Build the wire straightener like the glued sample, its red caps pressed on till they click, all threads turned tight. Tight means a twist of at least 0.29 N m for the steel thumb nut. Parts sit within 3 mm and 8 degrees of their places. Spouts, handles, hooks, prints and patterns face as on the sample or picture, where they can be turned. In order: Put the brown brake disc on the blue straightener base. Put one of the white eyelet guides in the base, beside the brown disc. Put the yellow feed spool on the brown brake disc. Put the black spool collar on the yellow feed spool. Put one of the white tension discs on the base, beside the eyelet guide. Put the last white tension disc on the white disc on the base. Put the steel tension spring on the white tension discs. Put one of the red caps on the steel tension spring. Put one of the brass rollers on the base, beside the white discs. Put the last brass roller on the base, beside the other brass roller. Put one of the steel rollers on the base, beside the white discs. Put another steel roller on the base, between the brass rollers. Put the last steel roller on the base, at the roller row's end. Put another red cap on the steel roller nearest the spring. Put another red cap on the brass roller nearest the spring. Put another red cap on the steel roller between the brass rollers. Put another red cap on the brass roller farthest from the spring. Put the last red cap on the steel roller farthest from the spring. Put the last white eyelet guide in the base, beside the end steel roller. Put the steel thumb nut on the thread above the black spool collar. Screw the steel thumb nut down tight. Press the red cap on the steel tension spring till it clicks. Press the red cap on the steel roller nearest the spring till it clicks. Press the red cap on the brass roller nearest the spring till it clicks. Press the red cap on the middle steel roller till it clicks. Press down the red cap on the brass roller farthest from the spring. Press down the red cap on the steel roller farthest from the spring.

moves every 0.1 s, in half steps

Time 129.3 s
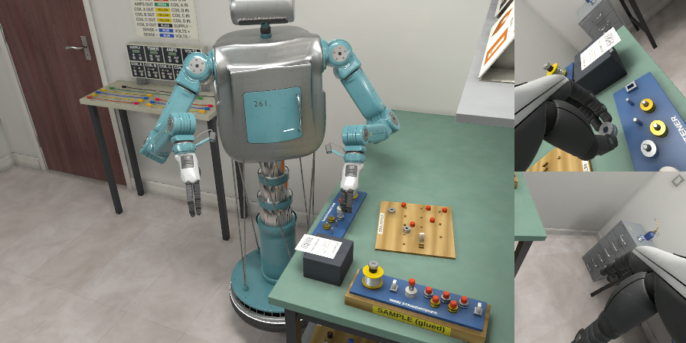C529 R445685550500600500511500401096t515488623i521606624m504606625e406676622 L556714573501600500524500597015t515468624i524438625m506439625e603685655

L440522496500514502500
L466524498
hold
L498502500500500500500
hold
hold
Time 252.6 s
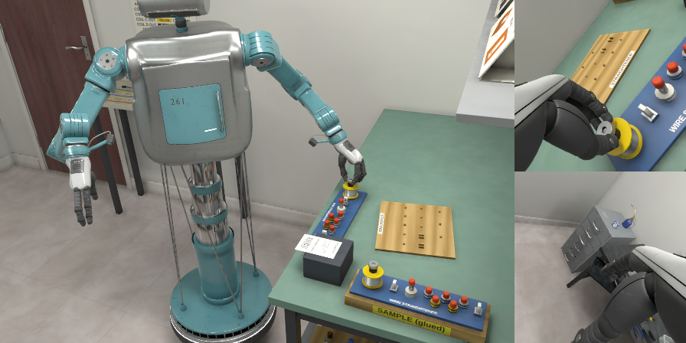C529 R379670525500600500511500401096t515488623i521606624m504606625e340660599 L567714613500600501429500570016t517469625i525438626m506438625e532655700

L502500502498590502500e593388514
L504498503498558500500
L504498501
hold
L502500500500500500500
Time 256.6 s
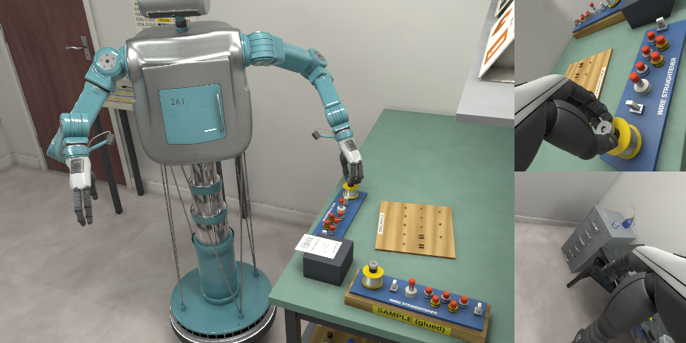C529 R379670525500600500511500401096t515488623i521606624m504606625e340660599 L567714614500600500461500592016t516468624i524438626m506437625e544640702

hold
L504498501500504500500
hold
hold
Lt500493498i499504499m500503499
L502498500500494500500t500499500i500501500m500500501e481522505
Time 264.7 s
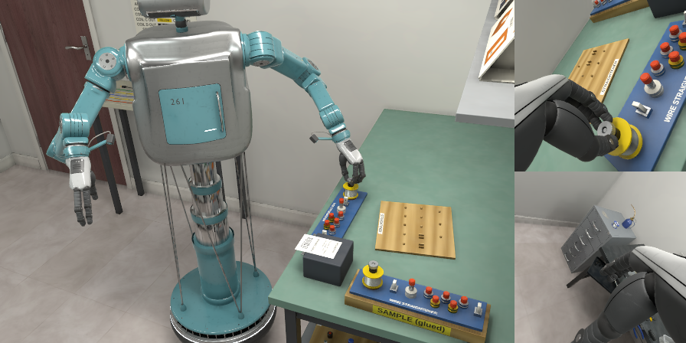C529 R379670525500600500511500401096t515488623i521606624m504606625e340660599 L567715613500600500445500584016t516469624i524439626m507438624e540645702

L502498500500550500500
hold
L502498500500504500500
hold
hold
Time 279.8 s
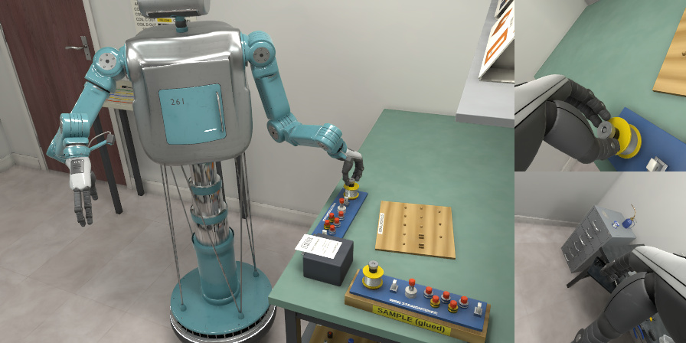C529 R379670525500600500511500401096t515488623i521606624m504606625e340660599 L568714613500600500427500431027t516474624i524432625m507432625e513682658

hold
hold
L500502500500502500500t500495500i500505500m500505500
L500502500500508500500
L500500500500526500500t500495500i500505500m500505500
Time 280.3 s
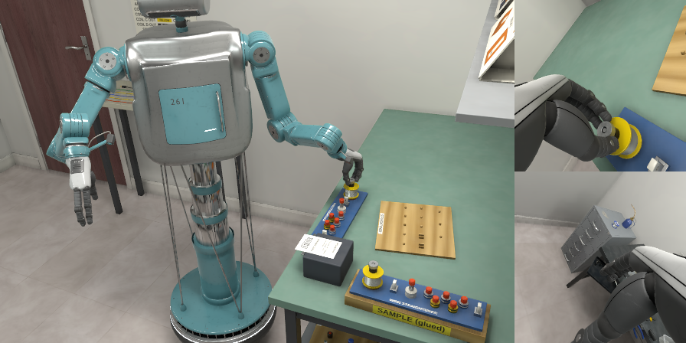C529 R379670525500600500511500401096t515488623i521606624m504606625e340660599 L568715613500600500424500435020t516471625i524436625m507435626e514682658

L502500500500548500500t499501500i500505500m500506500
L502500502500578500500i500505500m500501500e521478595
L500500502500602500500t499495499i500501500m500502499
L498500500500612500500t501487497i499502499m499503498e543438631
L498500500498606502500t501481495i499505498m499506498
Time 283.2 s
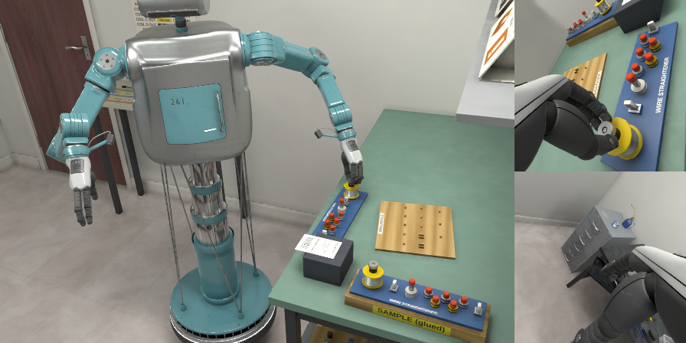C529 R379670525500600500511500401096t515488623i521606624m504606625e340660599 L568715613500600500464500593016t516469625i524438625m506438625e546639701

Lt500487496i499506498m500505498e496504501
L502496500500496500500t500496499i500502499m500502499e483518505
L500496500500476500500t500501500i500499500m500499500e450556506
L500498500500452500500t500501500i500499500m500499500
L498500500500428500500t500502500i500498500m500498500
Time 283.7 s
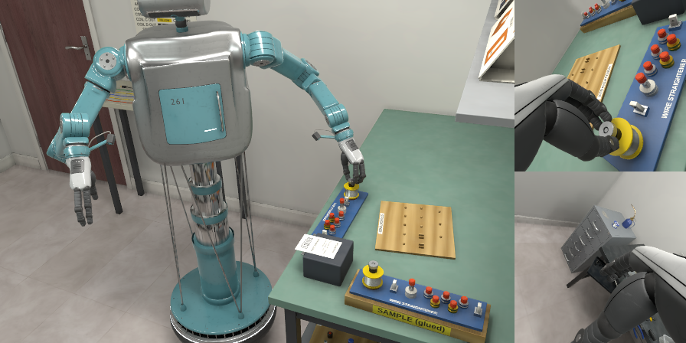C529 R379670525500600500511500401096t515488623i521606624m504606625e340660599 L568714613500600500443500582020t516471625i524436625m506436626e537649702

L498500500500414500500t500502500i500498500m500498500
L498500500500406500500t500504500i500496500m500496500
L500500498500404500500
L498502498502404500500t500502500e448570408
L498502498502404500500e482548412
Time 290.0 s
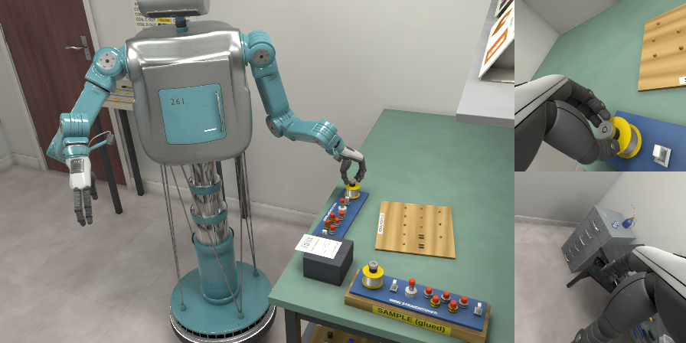C529 R379670525500600500511500401096t515488623i521606624m504606625e340660599 L569714613500600500410500457028t515475624i524432625m506431626e513681666

hold
hold
Lt500495500i500505500m500507499
Lt500489500i500511500m500511499
Lt500495499i500502499m500503499
Lt501485495i499506498m500506497
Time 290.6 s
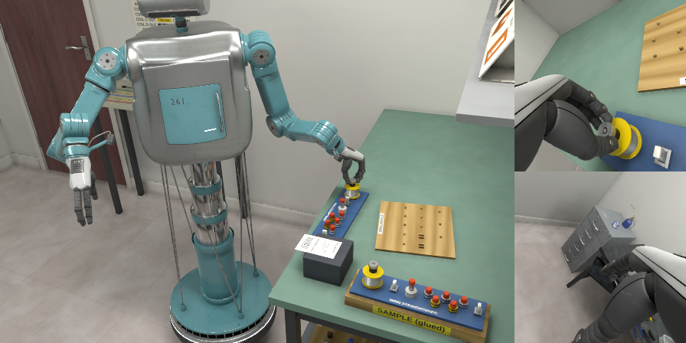C529 R379670525500600500511500401096t515488623i521606624m504606625e340660599 L569714613500600500410500457019t515470625i524437625m506436625e513681666

Lt503473489i498510496m499512494
L502500500t504468486i498514495m499516493
Lm499516493
Lt504467485i497516494m499518492
L502500500500502498500t505465483i497516494m499519491
L502500500500506498500
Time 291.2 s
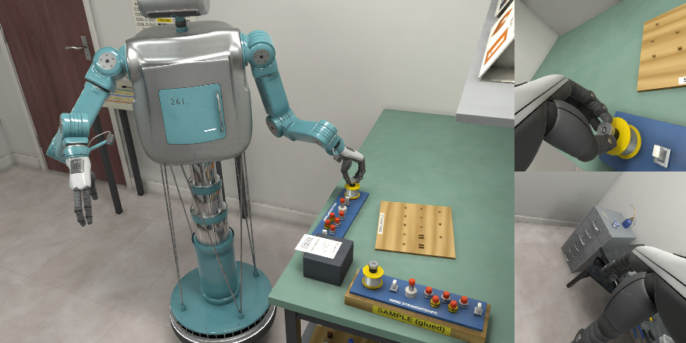C529 R379670525500600500511500401096t515488623i521606624m504606625e340660599 L569715613500600500409500458014t514468624i524439624m505438625e513680667

L502500500500512500500
L502500500500516500500
L502498500500516500500e511492520
hold
hold
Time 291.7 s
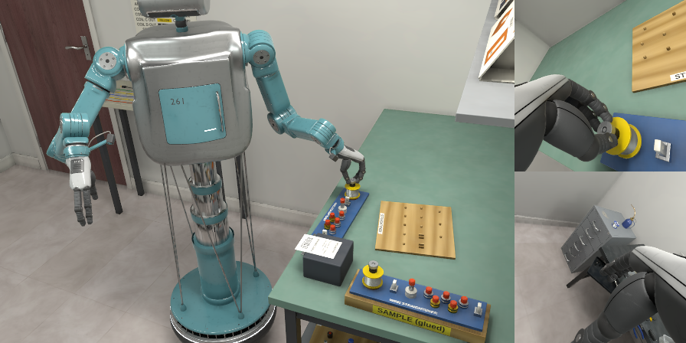C529 R379670525500600500511500401096t515488623i521606624m504606625e340660599 L569714613500600500405500468014t516468624i525439625m505438624e514679671

hold
L502502500500516500500
L502504502500532500500
L500504502500540500500
L498506502500538500500t501465483i496517493m501516492
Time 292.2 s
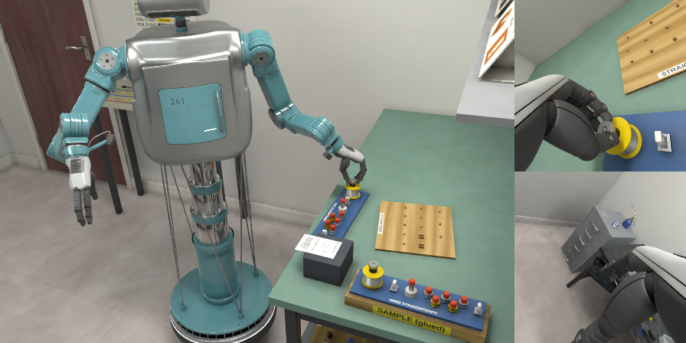C529 R379670525500600500511500401096t515488623i521606624m504606625e340660599 L569715613500600500401500489013t519467623i525438625m505440624e516677677

L498506502500526500500
hold
Lt497466483m499515493
hold
hold
L498506500502514502500
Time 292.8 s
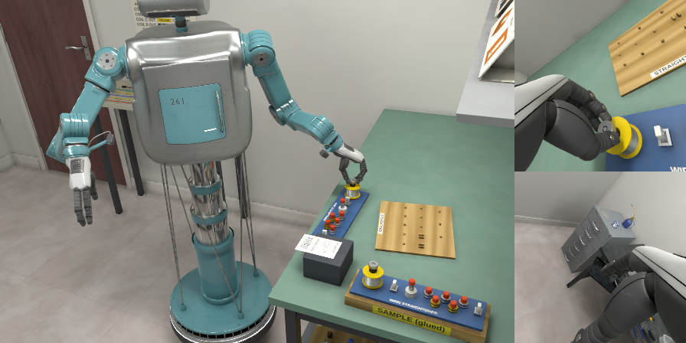C529 R379670525500600500511500401096t515488623i521606624m504606625e340660599 L569715613501600500400501497014t520467623i523438625m506439624e516675681

L498506500502528502500t496466484
L498506500500534502500e522474540
L498506500500534502500
L498506500500522502500t495466484
hold
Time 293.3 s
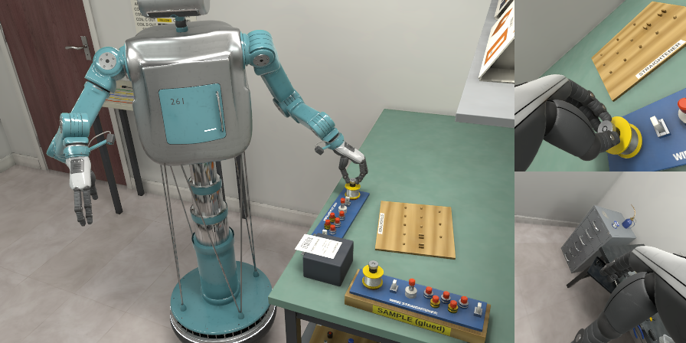C529 R379670525500600500511500401096t515488623i521606624m504606625e340660599 L569715613500600500402500521014t520467623i523437625m506439624e521670688

Lt494466484
hold
hold
L498506502502516500500t494466483
L500506502502526500500
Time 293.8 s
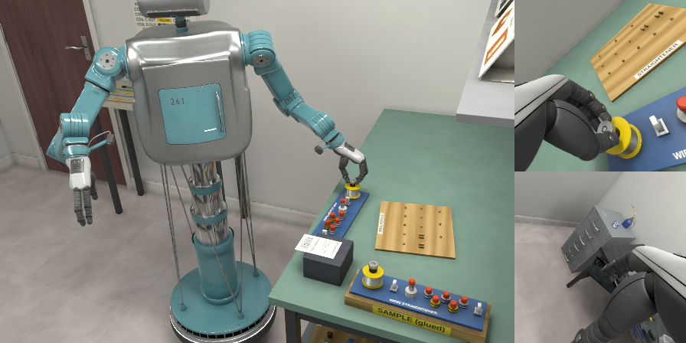C529 R379670525500600500511500401096t515488623i521606624m504606625e340660599 L569715613500600500403500525014t519467624i523437625m506439624e521669690

L500506502500520500500
hold
L498506502502504502500t493466483
L498506502502502502500
hold
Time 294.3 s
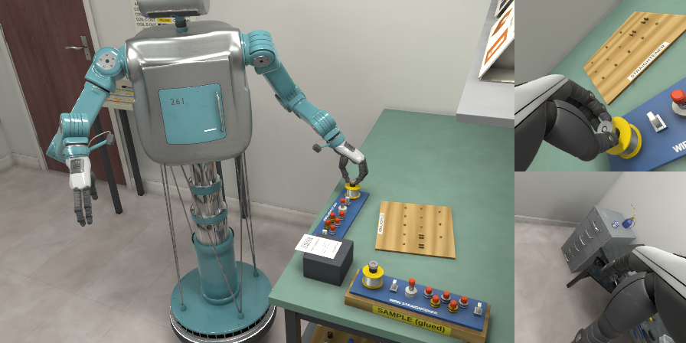C529 R379670525500600500511500401096t515488623i521606624m504606625e340660599 L569715613500600500406500534014t518467623i523438625m506439625e523667692

L500506502500506500500
L500506502502518500500
L500506502502520502500t493466483i498518493
hold
hold
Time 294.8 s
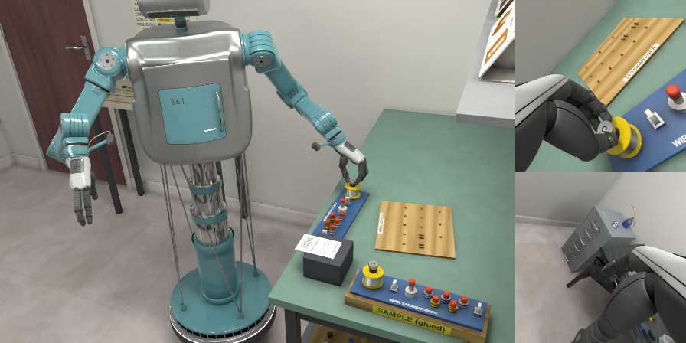C529 R379670525500600500511500401096t515488623i521606624m504606625e340660599 L569715613500600500409500542014t517467623i525438625m506439625e525664694

L500506502500502500500
hold
hold
L502506502502520500500t492467483i496516494m500516492
L502506502502536500500
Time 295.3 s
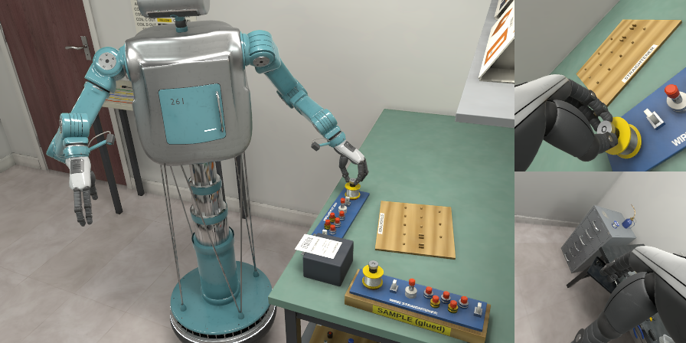C529 R379670525500600500511500401096t515488623i521606624m504606625e340660599 L569715613500600500412501547014t517467623i525439625m506438625e526663695

L502506502502528500500
L502506502500512502500
hold
hold
hold
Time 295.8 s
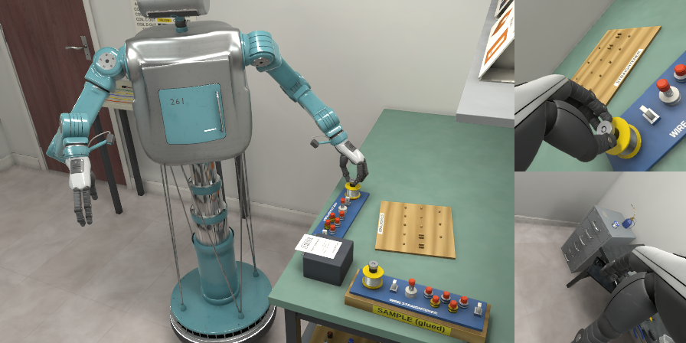C529 R379670525500600500511500401096t515488623i521606624m504606625e340660599 L569715613500600499418501557014t515467623i524438625m506438625e529659698

L502506502502512500500
L501506504502522500500
L501506504502518500500
hold
L502506502
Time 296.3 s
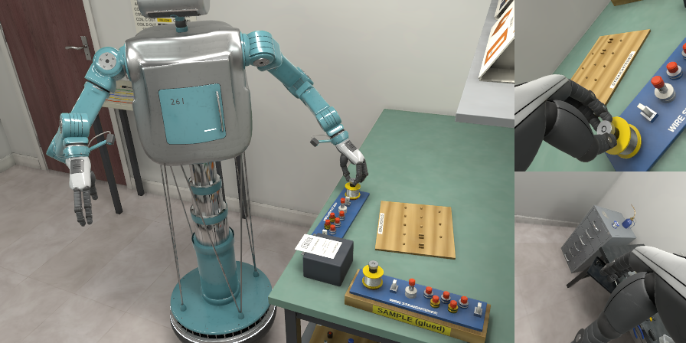C529 R379670525500600500511500401096t515488623i521606624m504606625e340660599 L569715613500600500424501565014t515467623i524438625m506438625e531656700

hold
hold
L500500500500500500500
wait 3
L502502500t496479492i498510496m500511495
L502506502t499496499i500502499m500502499
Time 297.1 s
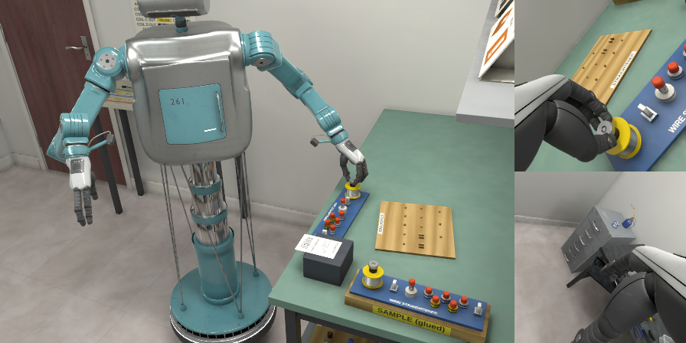C529 R379670525500600500511500401096t515488623i521606624m504606625e340660599 L569715613501600500423501564014t515467623i524438625m506438625e531657699

L502506502502504502500t500501500i500499500m500499500
L500506502t499501499i500499500m500498500
Lt498501499i499499500m500498500
L500504502500502500500t499502500i500498500m500497500
Lt499505500i499495500m500494500
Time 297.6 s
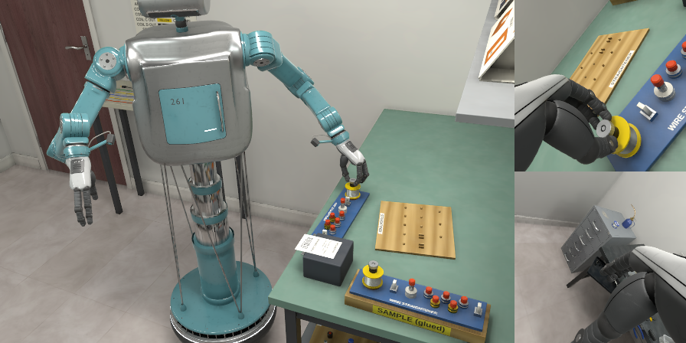C529 R379670525500600500511500401096t515488623i521606624m504606625e340660599 L569715613500600500425500566020t515470623i525435625m505436625e531656700

Lt500506501i499494500m501494501
Lt500504501i499496500m501497501
Li500500501
Li500501500
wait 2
L500498498
L500494498
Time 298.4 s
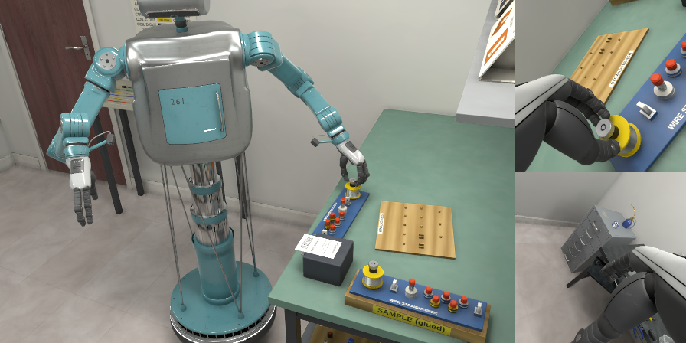C529 R379670525500600500511500401096t515488623i521606624m504606625e340660599 L569715614500600500425500566030t515476624i524431625m506431626e532656700

L500494498
L500496500
hold
L500498500
hold
hold
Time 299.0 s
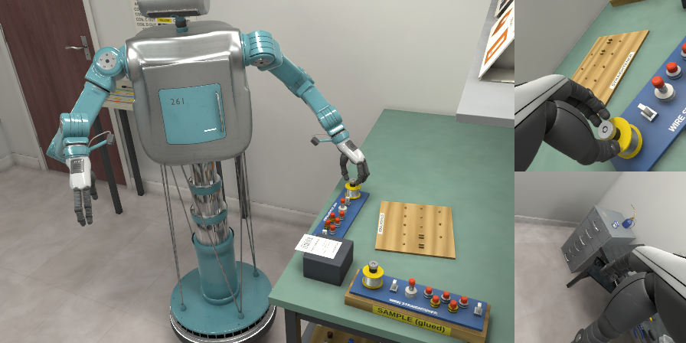C529 R379670525500600500511500401096t515488623i521606624m504606625e340660599 L569714613500600500425500566030t515476624i524431625m506431626e532656700

L500488500
L500478500
L500474500
L500476500
L500484500
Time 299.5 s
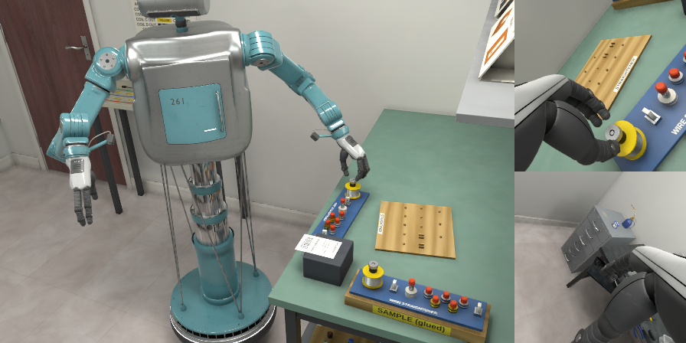C529 R379670525500600500511500401096t515488623i521606624m504606625e340660599 L569709613500600500425500566030t515476624i524431625m506431626e533654701

hold
hold
hold
Lt504498500i501496501
Lt528484497i501481501m500488503
Lt547465485i503455493m500458502
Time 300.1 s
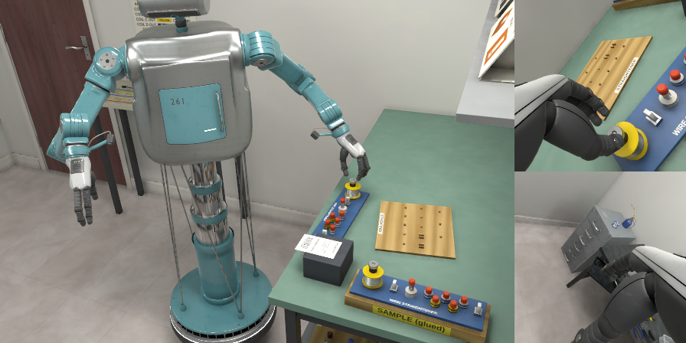C529 R379670525500600500511500401096t515488623i521606624m504606625e340660599 L569709613500600500425500566032t532468624i525419626m506424628e533654701

Lt547447469i502436475m499431487
Lt521440457i501449474m498435476
Lt494450461i500475483m498459476
Lt485471478i500491492m499483486
Lt490491494i499500501m499496496
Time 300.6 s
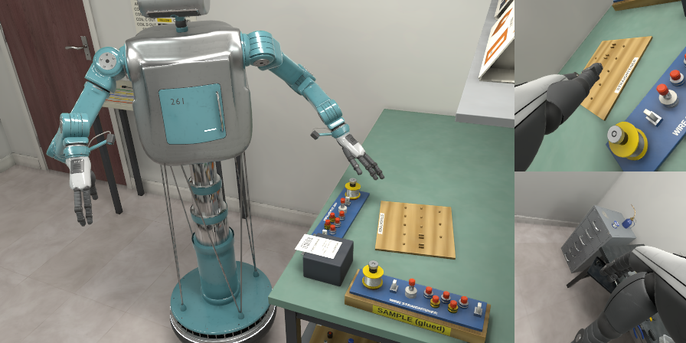C529 R379670525500600500511500401096t515488623i521606624m504606625e340660599 L569709613500600500425500566028t559398575i527360601m505349605e533654701

Lt497506506i493521517m499520514
Lt495521512i490555528m499568519
Lt486534511i493579521m501598488
Lt473543502i497569507m502581459
Lt471539494m502540456
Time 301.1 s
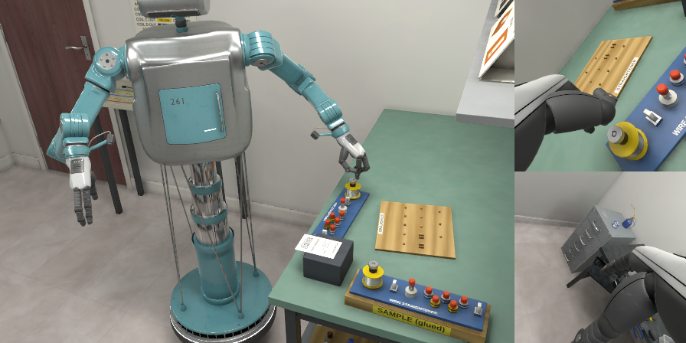C529 R379670525500600500511500401096t515488623i521606624m504606625e340660599 L569709613500600500425500566000t538436587i516442627m505452591e533654701

Lt480525494
Lt488514498i500506498
Lt496503498m500500494
L499492496t498502499
L495478491498504500500t499500498
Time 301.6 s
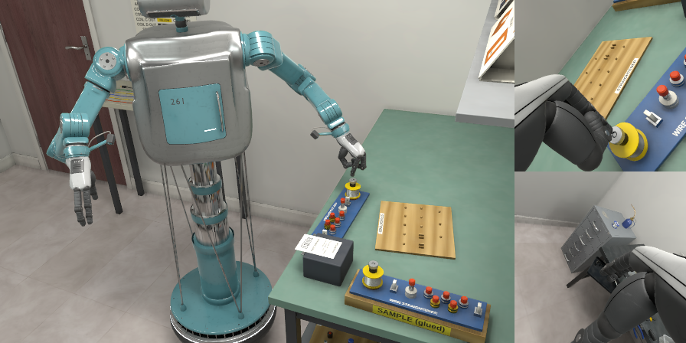C529 R379670525500600500511500401096t515488623i521606624m504606625e340660599 L569708613500600500425500566000t523456582i517453624m506456575e533654701

L491480482494512499500
L486500475490520498500
L483516471488526498500t499499499i500498501
L483524471486530498500
L486530475484530497500
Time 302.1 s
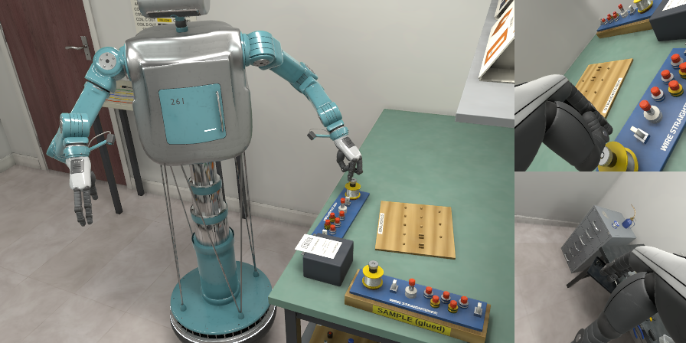C529 R379670525500600500511500401096t515488623i521606624m504606625e340660599 L565709606501600490441508580000t521456581i517452625m506456574e535652701

L487538480484530497500
L490542484488524498500
L496542489494514499500
L497532493
hold
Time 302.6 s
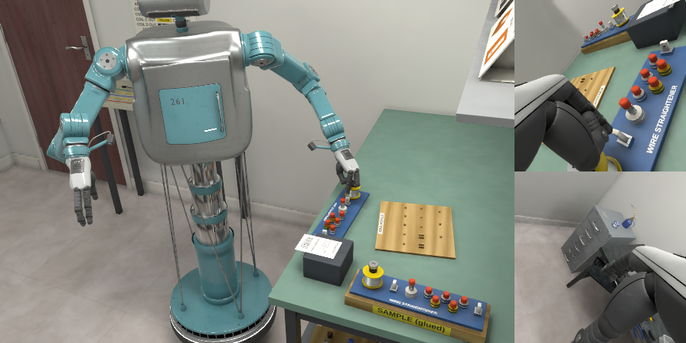C529 R379670525500600500511500401096t515488623i521606624m504606625e340660599 L563719602500599483453515587000t521456581i517452625m506456574e537652699

L498504500
hold
hold
L500508500
L500516502
L502516502
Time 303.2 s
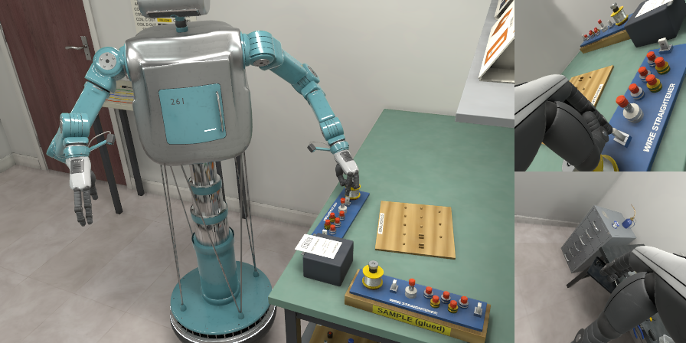C529 R379670525500600500511500401096t515488623i521606624m504606625e340660599 L563721603500599483453515587000t521456581i517452625m506456574e537653699

L502512502
L499514504
L499518506
L501516506
L501518506
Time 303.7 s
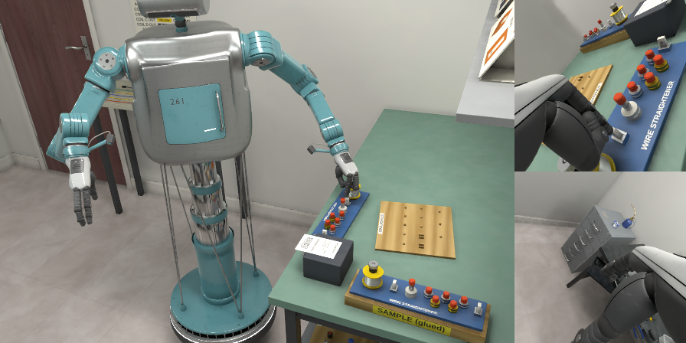C529 R379670525500600500511500401096t515488623i521606624m504606625e340660599 L563722603500598482453516587000t521456581i518453624m506456574e536654698

Li499498501
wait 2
L501510504i499497501
L502500502
L502490500i499496501
L503478496
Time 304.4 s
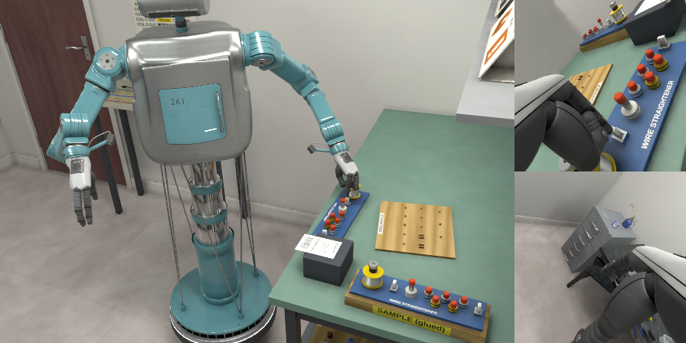C529 R379670525500600500511500401096t515488623i521606624m504606625e340660599 L563721603500599483453515587000t521456580i517452625m506456574e536653699

L497468491i500499500
L494466487i500499500
L484472473
L478478460i500498501e506518477
L478492460i500498501
